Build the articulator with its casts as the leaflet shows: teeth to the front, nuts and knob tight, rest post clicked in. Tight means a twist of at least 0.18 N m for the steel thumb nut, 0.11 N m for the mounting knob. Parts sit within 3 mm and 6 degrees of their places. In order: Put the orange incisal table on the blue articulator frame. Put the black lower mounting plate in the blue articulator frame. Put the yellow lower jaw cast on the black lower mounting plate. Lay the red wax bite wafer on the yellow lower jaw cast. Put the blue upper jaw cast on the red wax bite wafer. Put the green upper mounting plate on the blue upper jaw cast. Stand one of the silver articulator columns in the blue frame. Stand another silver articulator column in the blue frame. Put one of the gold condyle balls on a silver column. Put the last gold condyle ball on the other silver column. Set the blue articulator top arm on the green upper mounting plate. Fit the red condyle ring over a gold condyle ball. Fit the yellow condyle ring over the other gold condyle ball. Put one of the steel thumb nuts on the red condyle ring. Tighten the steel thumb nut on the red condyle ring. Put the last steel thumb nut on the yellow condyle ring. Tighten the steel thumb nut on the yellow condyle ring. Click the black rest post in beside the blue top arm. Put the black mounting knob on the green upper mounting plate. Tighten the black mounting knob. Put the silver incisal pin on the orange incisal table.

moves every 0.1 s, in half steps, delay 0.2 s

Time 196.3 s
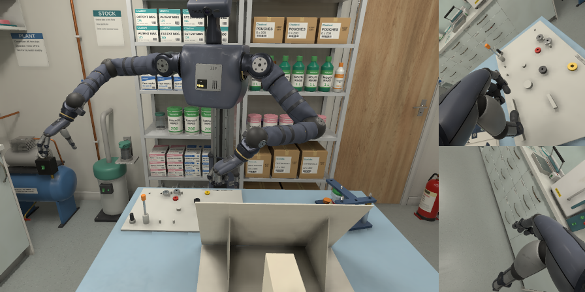C522 R327607504500600500430500428096t515488623i521606624m504606625r487607622l472604602e356530597 L498621456500600501600500504020t516477607i517428608m506456574r490460566l479461560e590577498

L404532542
L406532545500504500500
L408536549
L411540550498504501500
L414544550
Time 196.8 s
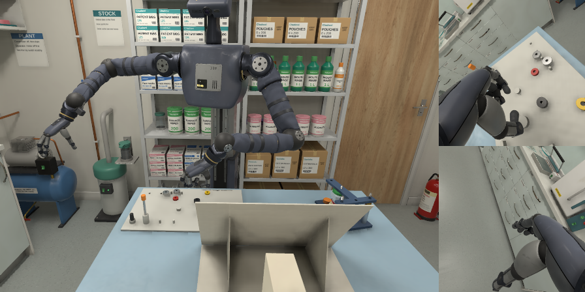C522 R327607504500600500430500428096t515488623i521606624m504606625r487607622l472604602e356530597 L472630467500600501600500501020t516477607i517428608m506456574r490460566l479461560e570589496

L427544545500502500500
L441544538500502500500
L462538523
L481530511498502501500
L493516504
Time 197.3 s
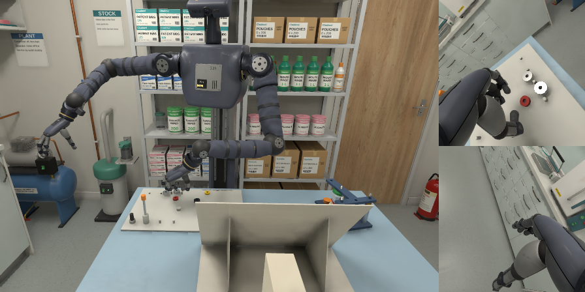C522 R327607504500600500430500428096t515488623i521606624m504606625r487607622l472604602e356530597 L454640478500600500600500499020t516477607i517428608m506456574r490460566l479461560e553596500

L501506502500500500500
hold
hold
hold
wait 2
L501498497
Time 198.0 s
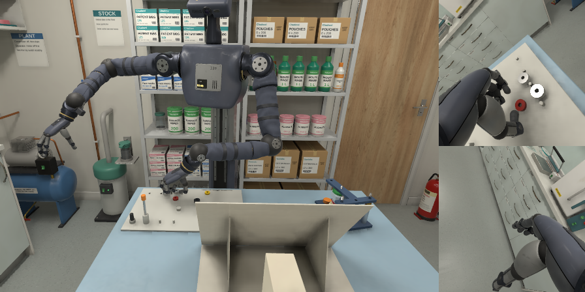C522 R327607504500600500430500428096t515488623i521606624m504606625r487607622l472604602e356530597 L451644480500600500600500498020t516477607i517428608m506456574r490460566l479461560e551597502

hold
hold
hold
L501514502
L502526503
L502530503500498500500
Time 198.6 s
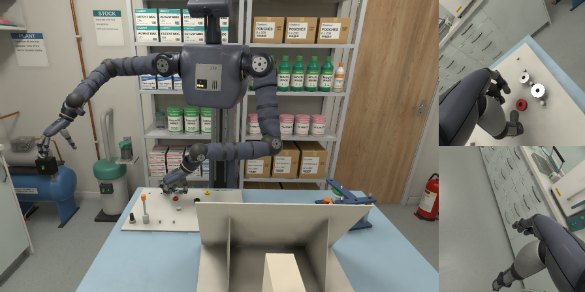C522 R327607504500600500430500428096t515488623i521606624m504606625r487607622l472604602e356530597 L451644480500600500600500498020t516477607i517428608m506456574r490460566l479461560e551597502

L502528503
L501524502
L501518502e497506511
hold
L500502500
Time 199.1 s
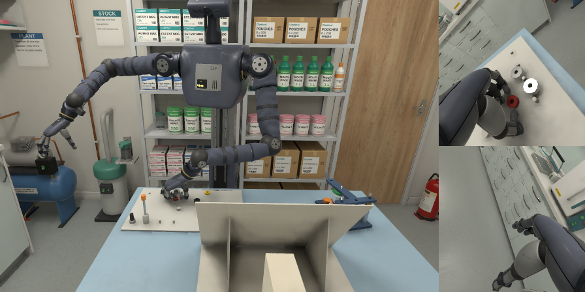C522 R327607504500600500430500428096t515488623i521606624m504606625r487607622l472604602e356530597 L452652480500600500600500499020t516477607i517428608m506456574r490460566l479461560e550598504

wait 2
L500502500t501495500i500505500
L500504500
Li500505501
Li500504501
Li500505501
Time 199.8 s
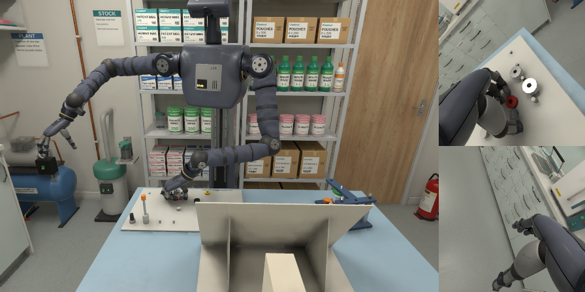C522 R327607504500600500430500428096t515488623i521606624m504606625r487607622l472604602e356530597 L452652480500600500600500499015t517474607i517432607m506456574r490460566l479461560e550599505

Lt500498500i500505500
Lt500501500i500501500
Lt500498499i500502499m500500499r500500498l500500499
Lt500497498m500500497r500500497l501500497
Lt501496499i501504499r500500497
L502500499m500500497r500500497l501500497
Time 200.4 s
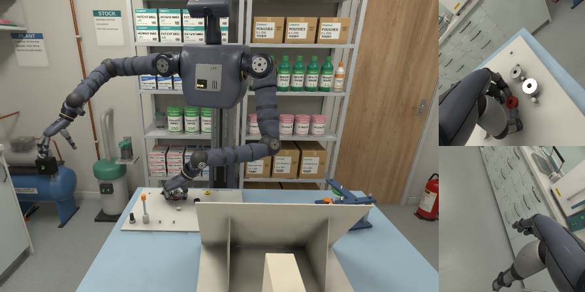C522 R327607504500600500430500428096t515488623i521606624m504606625r487607622l472604602e356530597 L452652480500600500600500499011t517473607i518436607m506457574r490460566l479461560e550599505

L502496499t500497499m500500497r500500497
L502490499m500500497r500500497l500500498
L500484500m500500497r500500497l500500498
L500476500
L500470500m500500497r500499498l500499498
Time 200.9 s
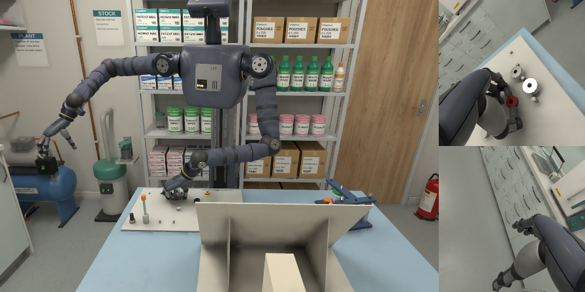C522 R327607504500600500430500428096t515488623i521606624m504606625r487607622l472604602e356530597 L452652480500600500600500499009t518471606i518436608m506456569r490460561l479461555e550599504

L500472500
L501476502
L501486502i501505498m500499499r499499499l500499499
hold
hold
